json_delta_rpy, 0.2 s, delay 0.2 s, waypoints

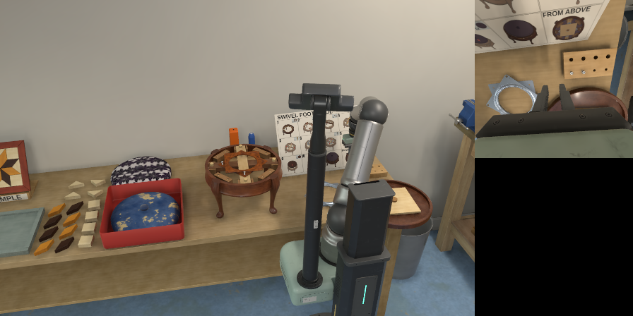R 520 -235 118, 0 0 -100, -2 -100 0, 21. Base. Camera -1094 515 1224, 84 -11 -53, -16 -99 -5

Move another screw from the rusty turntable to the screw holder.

{"arm": {"position": {"x": -4.0, "y": 96.8, "z": 37.2}, "rotation": {"roll": -0.1, "pitch": 0.0, "yaw": 0.7}}, "base": {"forward": 0.0, "left": -0.6, "turn_left": 0.0}}
